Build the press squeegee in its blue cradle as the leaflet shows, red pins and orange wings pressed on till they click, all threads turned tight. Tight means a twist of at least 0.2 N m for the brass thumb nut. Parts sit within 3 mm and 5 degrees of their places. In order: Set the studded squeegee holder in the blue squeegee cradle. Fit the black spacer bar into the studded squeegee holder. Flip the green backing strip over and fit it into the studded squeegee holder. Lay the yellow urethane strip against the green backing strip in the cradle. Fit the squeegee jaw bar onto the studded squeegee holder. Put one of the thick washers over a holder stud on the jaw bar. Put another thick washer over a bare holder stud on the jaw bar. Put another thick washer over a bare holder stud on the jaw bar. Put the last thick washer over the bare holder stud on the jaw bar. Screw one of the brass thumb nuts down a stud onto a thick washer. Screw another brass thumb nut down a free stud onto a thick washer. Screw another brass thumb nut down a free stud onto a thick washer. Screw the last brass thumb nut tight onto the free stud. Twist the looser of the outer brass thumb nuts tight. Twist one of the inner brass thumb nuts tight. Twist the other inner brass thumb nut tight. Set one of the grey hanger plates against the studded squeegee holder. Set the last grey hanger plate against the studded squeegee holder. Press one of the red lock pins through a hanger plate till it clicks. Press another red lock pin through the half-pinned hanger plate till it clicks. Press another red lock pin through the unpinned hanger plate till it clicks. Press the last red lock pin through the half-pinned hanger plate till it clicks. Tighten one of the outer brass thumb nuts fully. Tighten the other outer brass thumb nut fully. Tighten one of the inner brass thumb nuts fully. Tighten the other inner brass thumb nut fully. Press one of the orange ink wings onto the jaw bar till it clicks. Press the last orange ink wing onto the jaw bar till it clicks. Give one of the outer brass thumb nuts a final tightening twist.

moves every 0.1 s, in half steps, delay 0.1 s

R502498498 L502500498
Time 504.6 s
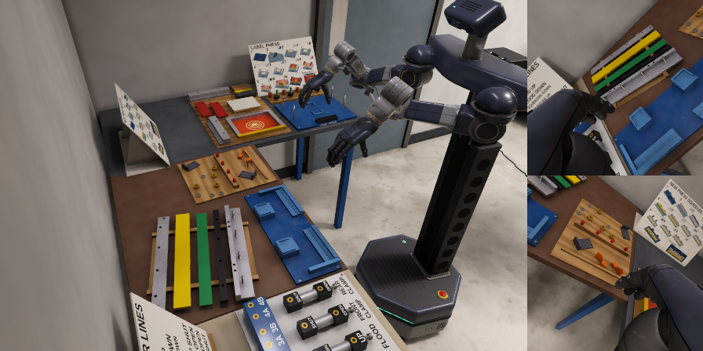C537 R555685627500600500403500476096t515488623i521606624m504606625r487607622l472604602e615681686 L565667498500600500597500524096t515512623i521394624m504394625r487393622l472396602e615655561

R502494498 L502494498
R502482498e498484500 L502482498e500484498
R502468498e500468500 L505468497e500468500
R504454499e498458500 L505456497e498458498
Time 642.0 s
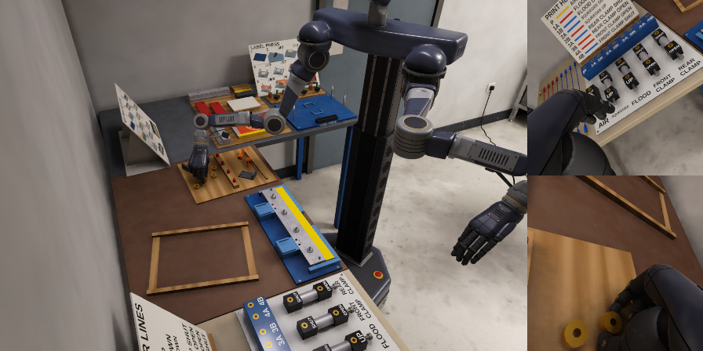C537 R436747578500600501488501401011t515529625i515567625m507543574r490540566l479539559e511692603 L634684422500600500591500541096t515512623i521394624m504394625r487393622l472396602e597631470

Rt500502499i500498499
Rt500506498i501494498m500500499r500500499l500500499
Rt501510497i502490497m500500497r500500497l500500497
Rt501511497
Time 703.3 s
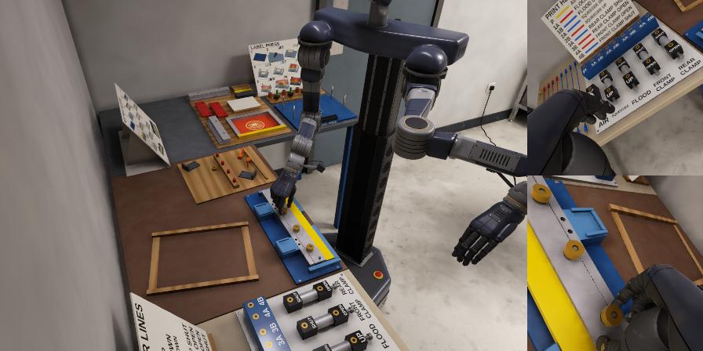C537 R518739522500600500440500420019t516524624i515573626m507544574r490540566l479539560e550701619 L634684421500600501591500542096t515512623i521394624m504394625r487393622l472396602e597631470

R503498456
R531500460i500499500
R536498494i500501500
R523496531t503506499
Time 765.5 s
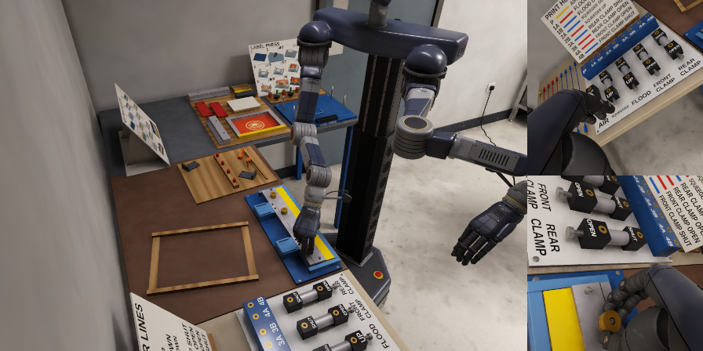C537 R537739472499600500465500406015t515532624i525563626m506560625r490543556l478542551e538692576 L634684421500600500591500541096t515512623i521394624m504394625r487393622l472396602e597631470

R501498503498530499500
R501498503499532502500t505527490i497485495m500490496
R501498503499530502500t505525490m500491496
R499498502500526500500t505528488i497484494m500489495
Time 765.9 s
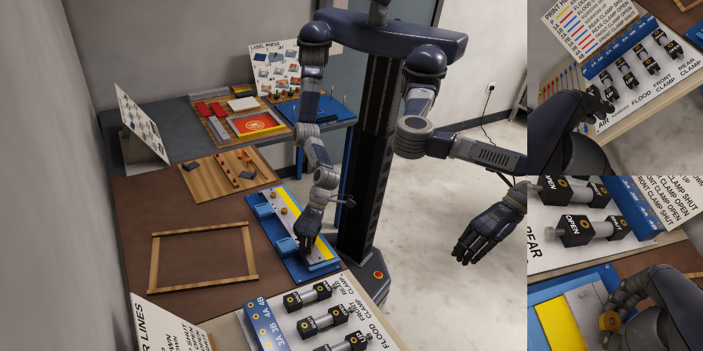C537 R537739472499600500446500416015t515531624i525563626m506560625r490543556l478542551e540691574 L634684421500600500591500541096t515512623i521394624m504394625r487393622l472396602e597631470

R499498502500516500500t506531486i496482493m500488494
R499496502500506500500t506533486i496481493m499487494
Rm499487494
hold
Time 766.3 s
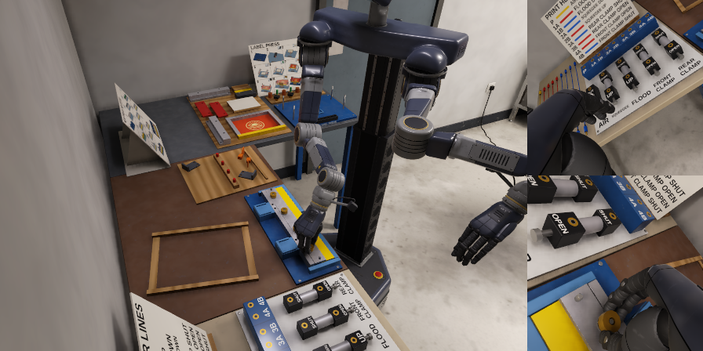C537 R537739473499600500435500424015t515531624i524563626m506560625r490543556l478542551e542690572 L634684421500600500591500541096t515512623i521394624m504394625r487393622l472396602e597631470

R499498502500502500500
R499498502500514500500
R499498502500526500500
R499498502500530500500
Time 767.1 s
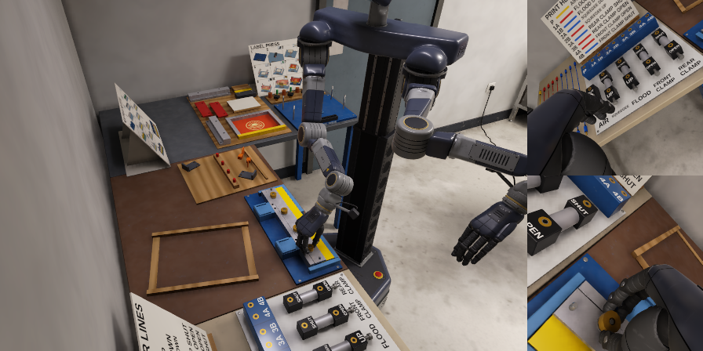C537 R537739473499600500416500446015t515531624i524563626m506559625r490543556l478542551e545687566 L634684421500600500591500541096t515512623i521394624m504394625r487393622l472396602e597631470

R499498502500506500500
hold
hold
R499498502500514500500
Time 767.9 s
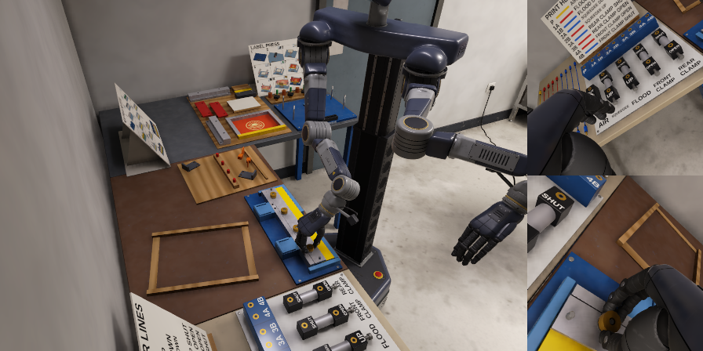C537 R538739473499600500405500467015t515531624i524563626m506560625r490543556l478542551e548682560 L634684421500600500591500541096t515512623i521394624m504394625r487393622l472396602e597631470

R499496502500528500500
R499496502500516500500
hold
hold
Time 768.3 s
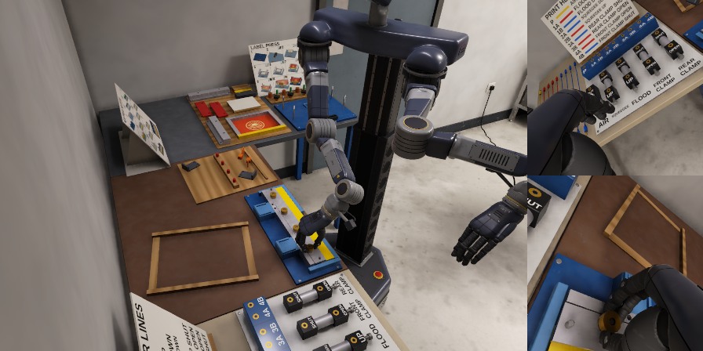C537 R538739473499600501401500483015t515531624i524563626m506560625r490543556l478542551e551676555 L634684421500600500591500541096t515512623i521394624m504394625r487393622l472396602e597631470

Rt505526490i497485495m500491496
Rt501509498i499495499m500497499
Rt500499500i500501500m500501500
Rt500498500i500502500m500502500
R499498502t500497500i500503500m500503500
Rt501497500i500504500m500504500
Rt501492500i500507500m500511500r500500503l501498502
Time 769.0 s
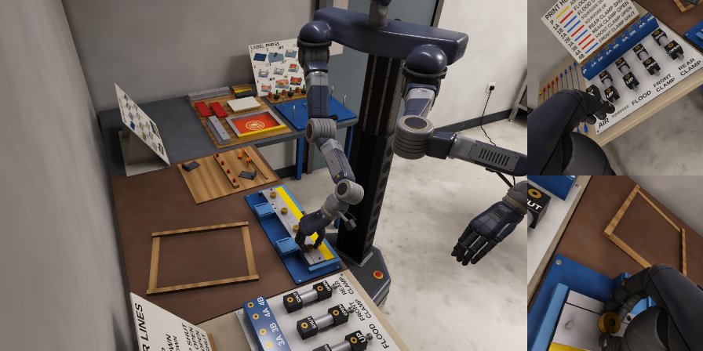C537 R538739472499600500401500483020t514528624i524565626m506562625r490543556l478542551e551676554 L634684421500600500591500541096t515512623i521394624m504394625r487393622l472396602e597631470

Rt501493500r500499504l500499503
Rt500496500m500506500r500498507l500499504
Rr500499504l500499503
Rr500501503l501497504
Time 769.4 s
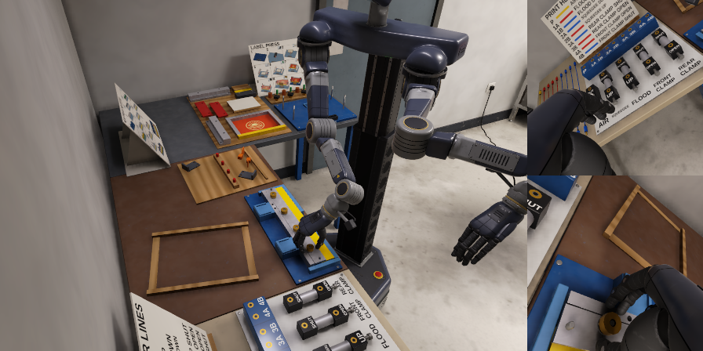C537 R538739472499600501401500483036t515521624i524572626m506573625r490542560l478541554e551676554 L634684421500600500591500541096t515512623i521394624m504394625r487393622l472396602e597631470

Rr500500502l501498503
hold
Rr500500502l500500501
Rr500500502l500501501
Rr500499501
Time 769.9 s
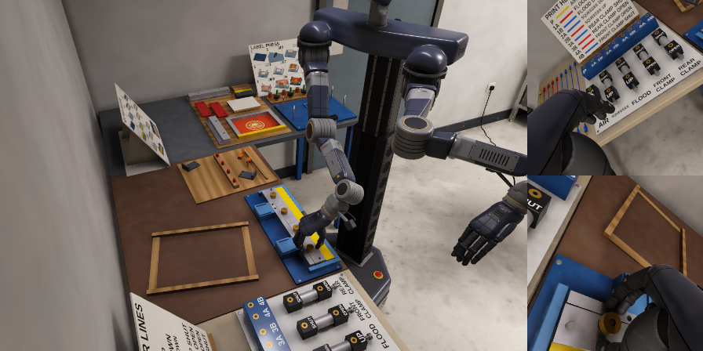C537 R538739472500600501401500483036t515521624i524572626m506572625r490541565l479538558e551676554 L634684421500600500591500541096t515512623i521394624m504394625r487393622l472396602e597631470

Rr500499501l500501501
R499498504
hold
hold
R499498504
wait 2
R501480504
R501464504498496499500t500501500i500498500
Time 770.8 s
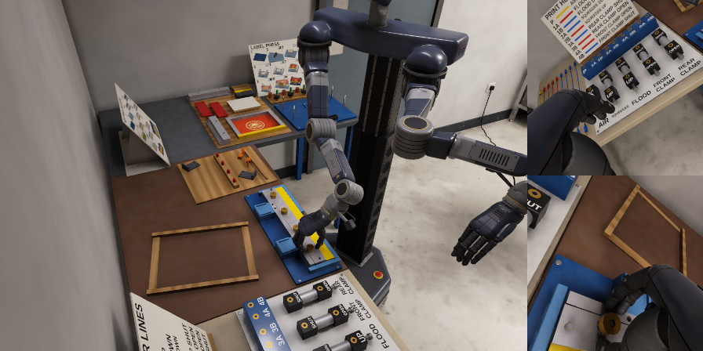C537 R537738472499600501401500483036t515521624i524572626m506572625r490540566l478539559e551676555 L634684421500600500591500541096t515512623i521394624m504394625r487393622l472396602e597631470

R499472504498482499500m501499500
R499488504500468500500t500501500
R501494504500454500500
R499496504500444500500m500499500
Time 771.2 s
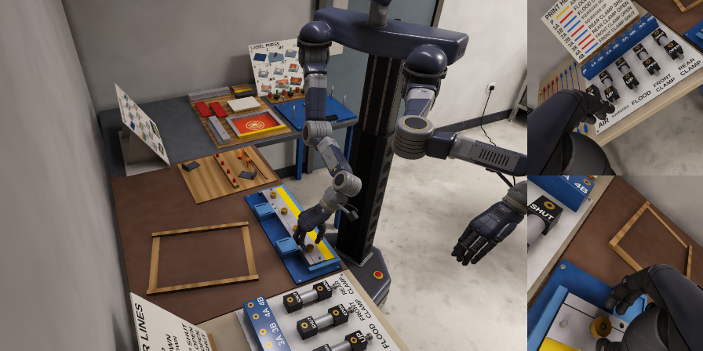C537 R537733472500600500406500466034t515522624i524571626m507572625r490540566l478539559e549681559 L634684421500600500591500541096t515512623i521394624m504394625r487393622l472396602e597631470

R501498504500440500500
R501496504500440500500
R501496504498440499500
R499498502498440499500
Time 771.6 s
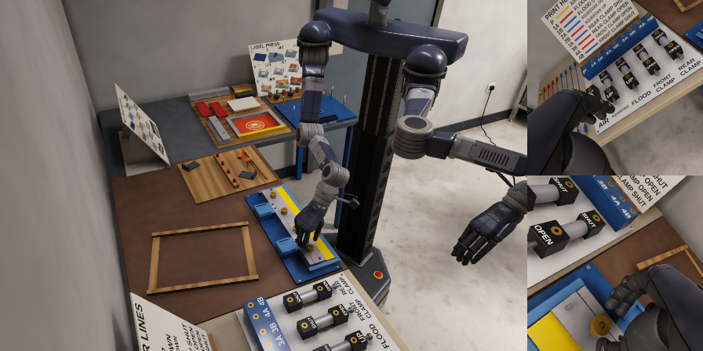C537 R537733473500600500430500428033t515522625i524571626m507571625r490540566l478539559e543689569 L634684421500600500591500541096t515512623i521394624m504394625r487393622l472396602e597631470

R499498502500440500500
R499496504500438500500
R501498504500438500500
R499498504498440499500
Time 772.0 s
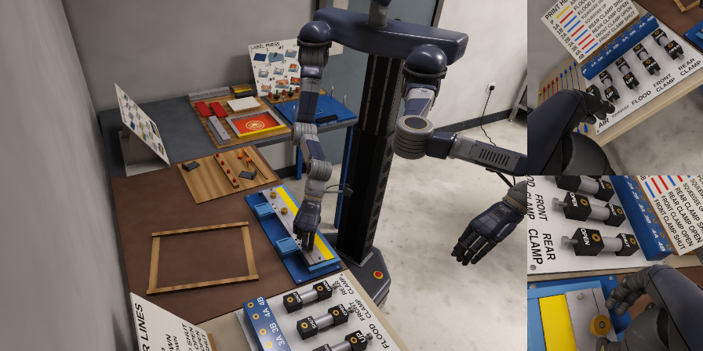C537 R537733473500600500470500405033t515522625i524571626m507571625r490540566l478539559e538692575 L634684421500600500591500542096t515512623i521394624m504394625r487393622l472396602e597631470

R499498504498440499500
R501500504500438500500
R499498502500438500500
R499498502500440500500
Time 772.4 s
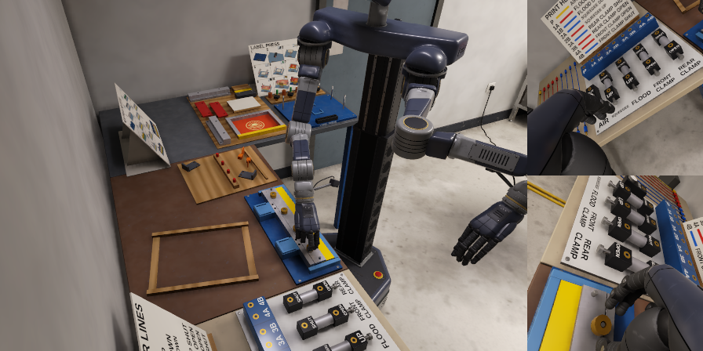C537 R537733473500600500516500401033t515522625i524571626m507571625r490540566l478539559e533692576 L634684421500600500591500541096t515512623i521394624m504394625r487393622l472396602e597631470

R501500504500446500500
R501500504500452500500
R501500504500464500500
R501502504498476499500
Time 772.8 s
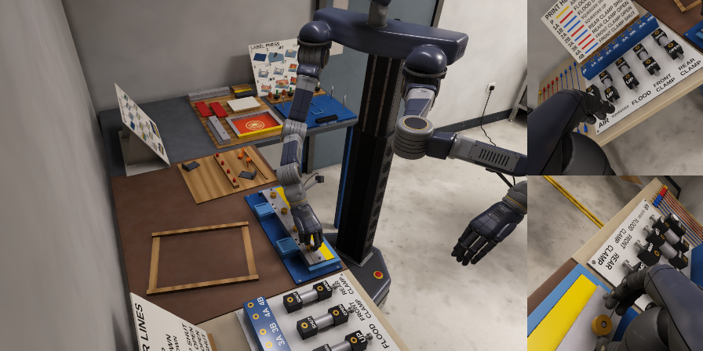C537 R537733473500600500552500415033t515522625i524571626m507571625r490540566l478539559e528687571 L634684421500600500591500541096t515512623i521394624m504394625r487393622l472396602e597631470

R501502504498486499500
R499498502500496500500
hold
hold
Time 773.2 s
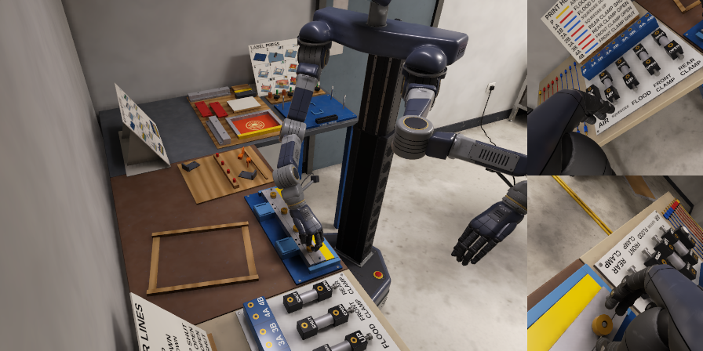C537 R537733473500600500559500419033t515522625i524571626m507571625r490540566l478539559e527685569 L634684421500600500591500541096t515512623i521394624m504394625r487393622l472396602e597631470

R501510503
R501520503
R499524502
R499520502499500502500
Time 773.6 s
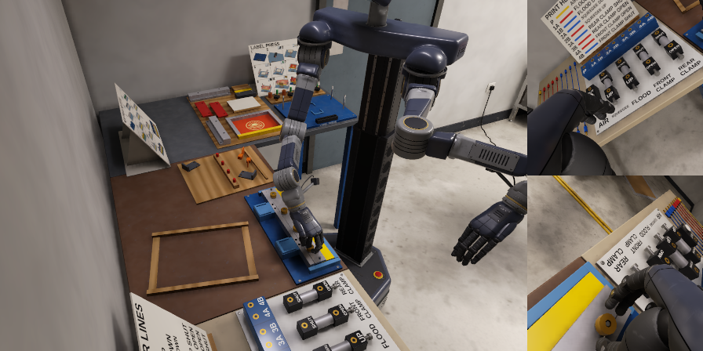C537 R537736472500600500559500419033t515522625i524571626m507571625r490540566l478539559e527685569 L634684421500600500591500541096t515512623i521394624m504394625r487393622l472396602e597631470

R499510502
hold
R499500504
Rt500505500i500494500m500496500
Ri500493500m500495500
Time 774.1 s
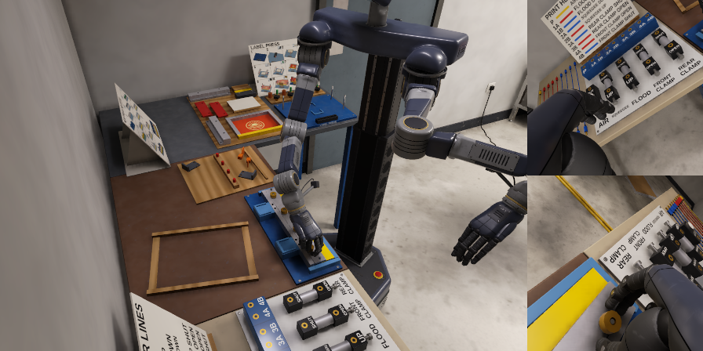C537 R537739472499600500559500419033t515522625i524570626m507571625r490540566l478539559e528685569 L634684421500600500591500541096t515512623i521394624m504394625r487393622l472396602e597631470

Rt500505500i500493499m500495500
Rt500505500i500492499m500495500
Rt500505500i500498499m500495500
Rt500505500m500495500
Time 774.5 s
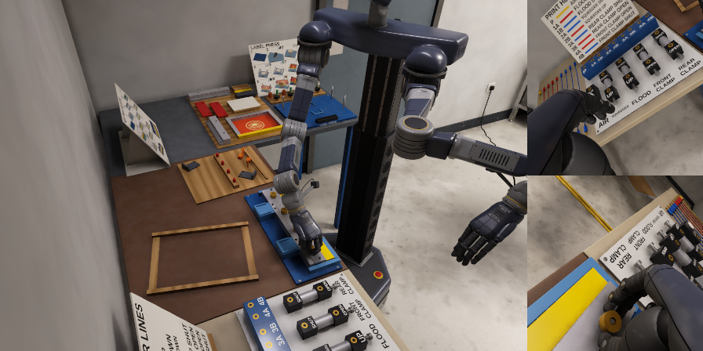C537 R537739472500600500559500419020t515529625i524564626m506564626r490540566l478539559e528686569 L634684421500600500591500541096t515512623i521394624m504394625r487393622l472396602e597631470

Rt500501499i499497499m500499499
Rt501514495i498489497m499493496r500500499l501500499
R501498504t502525490i497484495m499488494r500500497l501500497
Rt503528489i497483494m499486494
R501496504500502500500t504528489i497483494r500500497
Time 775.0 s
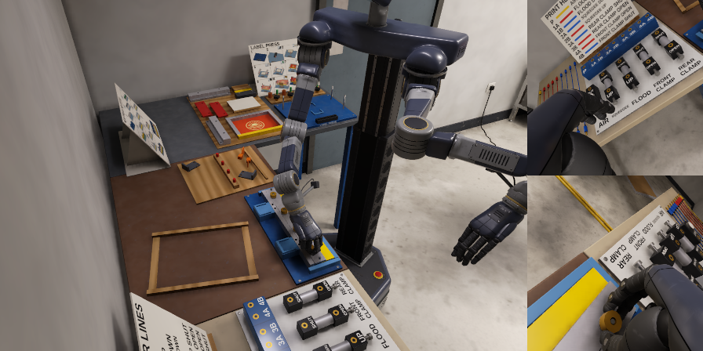C537 R537739472500600500559500419016t514531624i524563625m506563625r490540564l479539558e528686569 L634684421500600500591500541096t515512623i521394624m504394625r487393622l472396602e597631470

R499496504500516500500t504524491i498484495m500488495r500500497l500500498
R499496504500530500500t505526490m500487494l500500498
R501496504498536499500t505524491m500488495r500500497l501501498
R501496504498536499500t505527489i496483494m499486494r500500497l501501498
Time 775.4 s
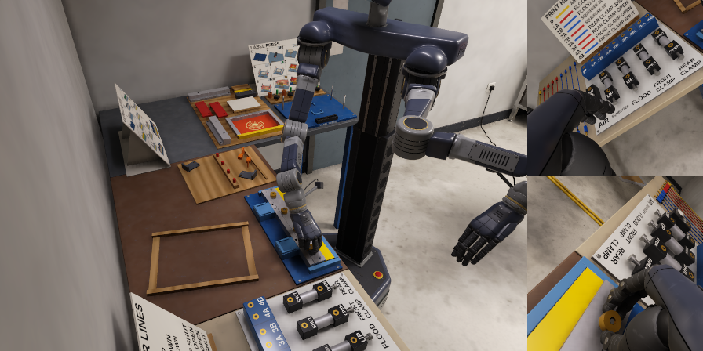C537 R537739472500600500546500411016t514532624i525562626m507563625r490540561l479540555e529687571 L634684421500600501591500541096t515512623i521394624m504394625r487393622l472396602e597631470

R501496504500536500500t506531487i496482493m499485493l500501498
R501498504500538500500t507534484i496479491m498483491r500501497l500500498
R501498504500538500500l500500498
R501496504500534500500i495480492l500501498
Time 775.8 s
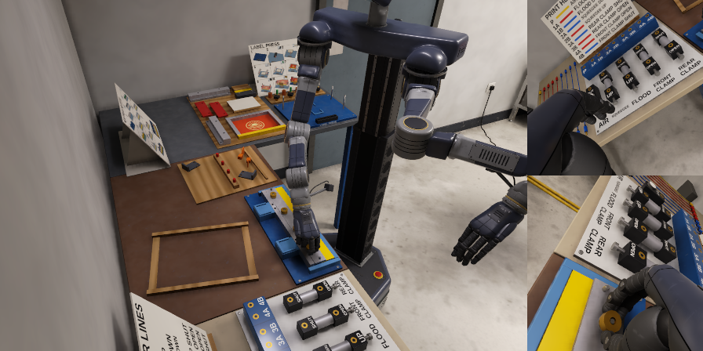C537 R537739472500600500520500402015t513532624i526562626m505562625r491541558l479540552e532691575 L634684421500600500591500541096t515512623i521394624m504394625r487393622l472396602e597631470

R503496503500520500500i494479491m501487494r499501499
hold
R501496503499502502500
Rt509532485i494478491r500502499
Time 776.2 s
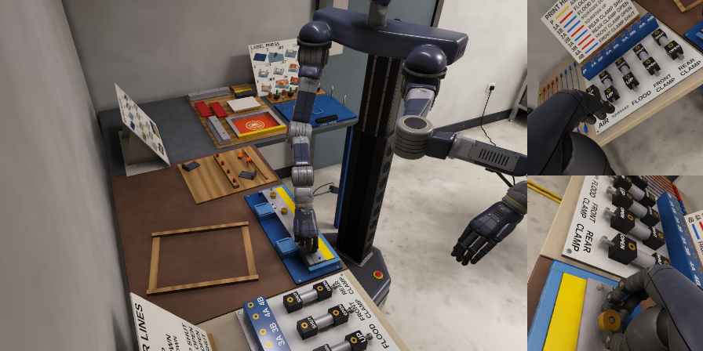C537 R537739473500600500507500400012t513533623i527562626m505559623r490542556l478542551e534692577 L634684421500600500591500541096t515512623i521394624m504394625r487393622l472396602e597631470

hold
R503496503500502500500
R503496503500512500500
R503498503500524500500
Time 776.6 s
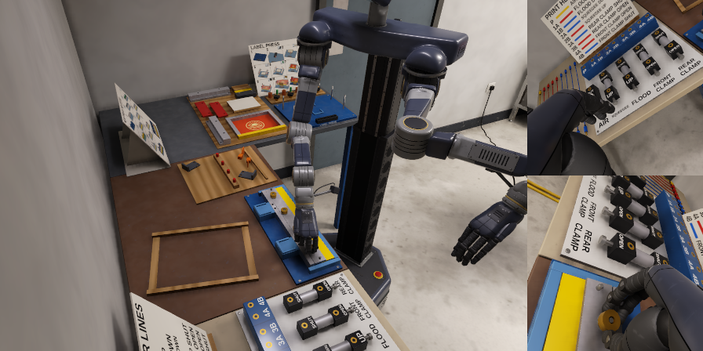C537 R537739473500600500505500400013t512533623i526563626m505559623r490543556l478542551e534692577 L634684421500600500591500541096t515512623i521394624m504394625r487393622l472396602e597631470

R503498503500532500500t510533484i495477490m500489495
R503496503500532500500
R504496501500530500500
R504496501500528500500i492477490
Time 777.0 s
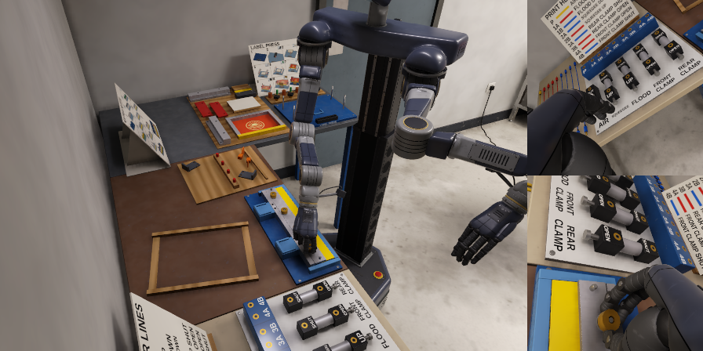C537 R537739473500600500482500402011t512534623i529561625m505559624r490543556l478542551e537693577 L634684421500600500591500541096t515512623i521394624m504394625r487393622l472396602e597631470

R504496501500516500500
Rt514532485i490478490
Rt514532484i488478489m500489495
R504496501500500500500
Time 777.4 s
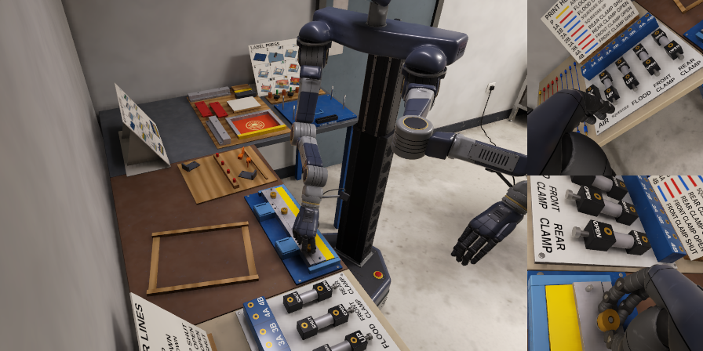C537 R537739473500600500473500404010t511534623i528561625m505558623r490543556l478542551e538693577 L634684421500600500591500541096t515512623i521394624m504394625r487393622l472396602e597631470

R502496501500502500500
R504496501500514500500t515533484m501490496
R504496501500526500500
R504496501500532500500
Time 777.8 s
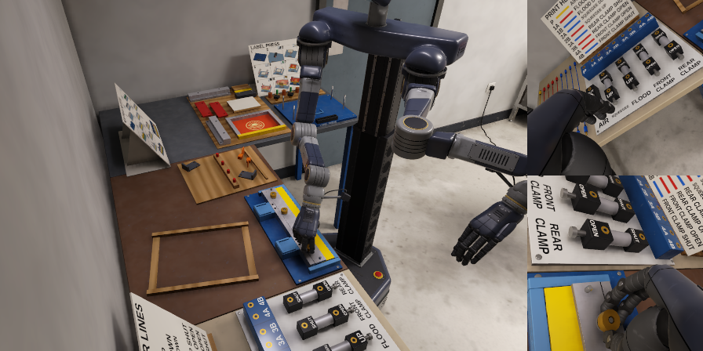C537 R537739473500600500466500406011t512534623i528562625m506558624r490543556l478542551e539693576 L634684421500600500591500541096t515512623i521394624m504394625r487393622l472396602e597631470

R504496501500532500500t515533483i492474488
R504498499500530500500
R504498499500528500500
R504496501500518500500t516534483i495475489m499492496
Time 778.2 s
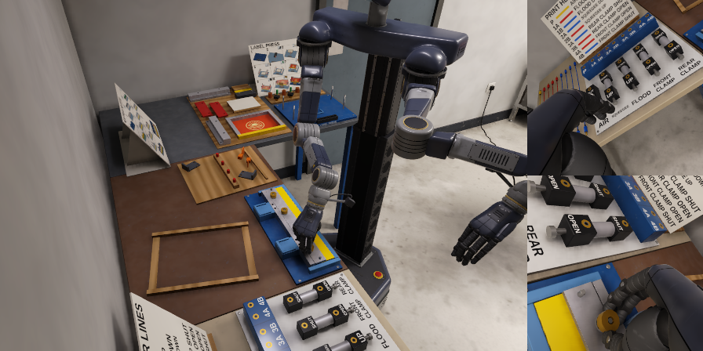C537 R537739473500600500446500416012t512533623i524563626m506557624r490543556l478542551e541692574 L634684421500600500591500541096t515512623i521394624m504394625r487393622l472396602e597631470

hold
Rm499495497
Ri496473488m500499499
Rt510527489i496478492m500501501
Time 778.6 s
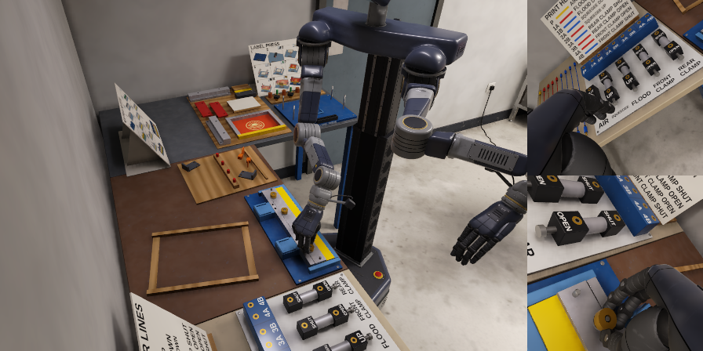C537 R536739473499600501441500419009t515533623i524564626m505551621r490543556l478542551e542691573 L633684422500600500591500541096t515512623i521394624m504394625r487393622l472396602e597631470

R504496499t504509498i500492498
R501496503t500499500i503500500m500501500
R499494504t500497500i501501500m500502500
R499490504500500500500t500497500i501503500m500504500
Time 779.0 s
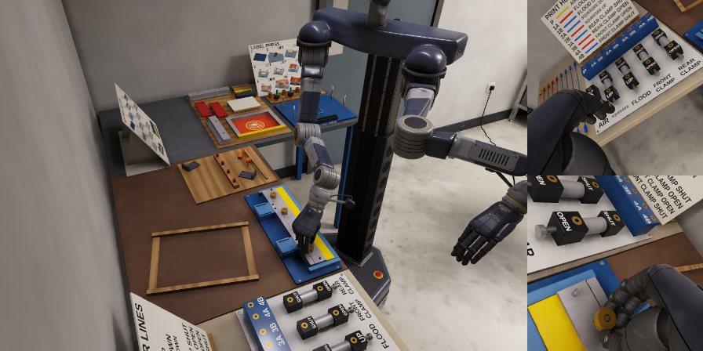C537 R536739474499600500441500419012t515532624i523566626m505553621r490543556l478542551e542692574 L634684421500600500591500542096t515512623i521394624m504394625r487393622l472396602e597631470

R501486503t500496499i501503499m500505500
R501486504t500490500i500509499m500516502r500498504l500499504
R499488504i500505499m501515503l500499503
R499490504t500494501r500498507l501498506
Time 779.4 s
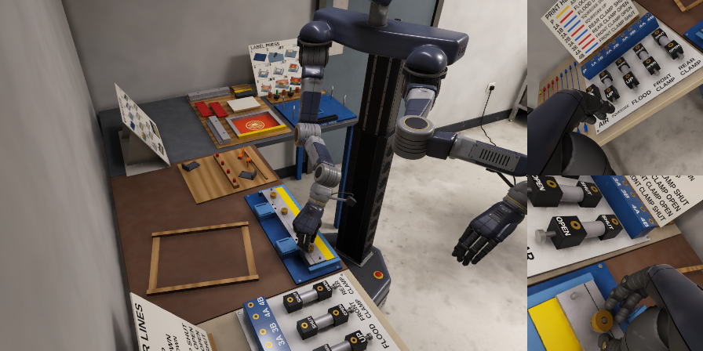C537 R536736473499600500441500419028t515525623i524572626m505564623r490542558l478541553e542692574 L634684421500600500591500542096t515512623i521394624m504394625r487393622l472396602e597631470

R499488502t500499501m501505502r500499504l500499503
R499490504m500502501r500500504l500500503
Ri499499500r500500502l500500502
R501498504r500500502
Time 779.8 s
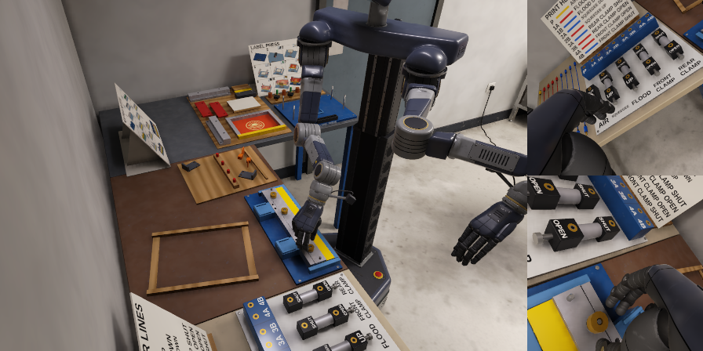C537 R536734473499600500441500419036t515521624i524573625m506571625r490541563l478540557e541691573 L634684421500600500591500541096t515512623i521394624m504394625r487393622l472396602e597631470

Rr500500502l500500502
hold
R501498503500494500500t500503500i500499500m500499500r500499501l501500501
R499494502500484500500t500501500
R499492502500470500500e482502508
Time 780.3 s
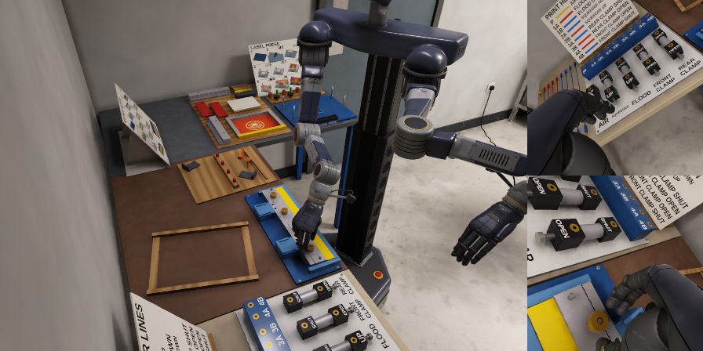C537 R536734474499600501444500417033t515523624i523571625m506571625r490540566l479540559e541692574 L634684421500600500591500541096t515512623i521394624m504394625r487393622l472396602e597631470

R501494503500458500500
R502494501498448499500
R502494501498442499500
R501496503500440500500
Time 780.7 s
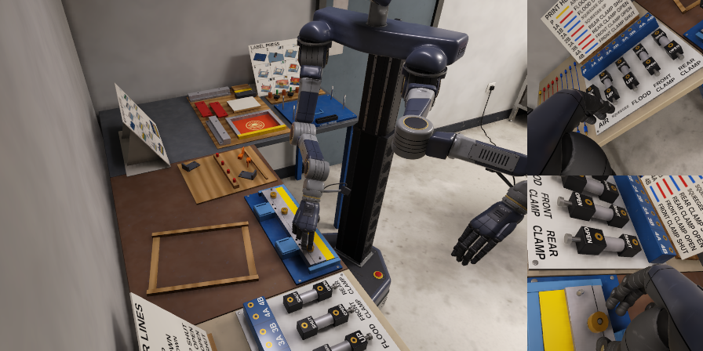C537 R537733473499600500469500405033t515523624i523571625m506571625r490540566l479540559e537693576 L634684421500600500591500541096t515512623i521394624m504394625r487393622l472396602e597631470

R501496503500438500500
R502496501499438497500
R502496501499438497500
R501498503500440500500
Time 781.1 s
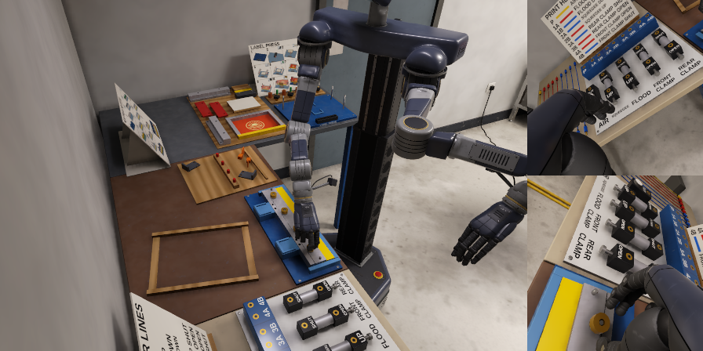C537 R537732473500600500521500402033t515523624i523571625m506571625r490540566l479540559e532691576 L634684421500600500591500541096t515512623i521394624m504394625r487393622l472396602e597631470

R501500503500446500500
R501500503498458499500
R501502503498470499500
R501504503500482500500
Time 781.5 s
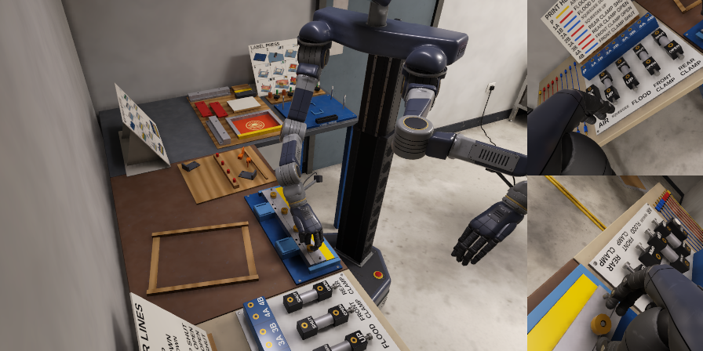C537 R537733473500600500552500415033t515523624i523571625m506571625r490540566l479540559e528687571 L634684421500600500591500541096t515512623i521394624m504394625r487393622l472396602e597631470

hold
hold
hold
R501508503
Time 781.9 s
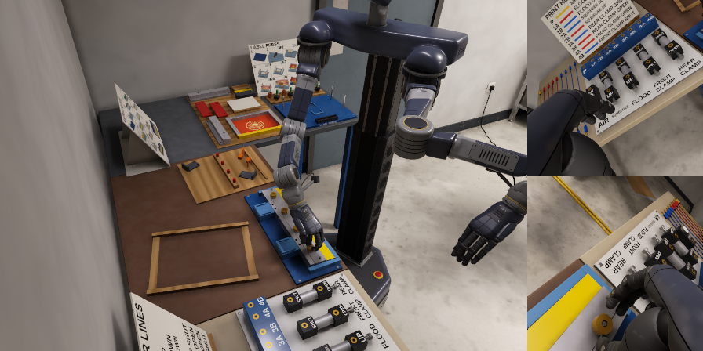C537 R537733473500600500559500419033t515523624i523571625m506571625r490540566l479540559e527685569 L634684421500600500591500541096t515512623i521394624m504394625r487393622l472396602e597631470

R499518502
R499522502
R501520503
R501512503
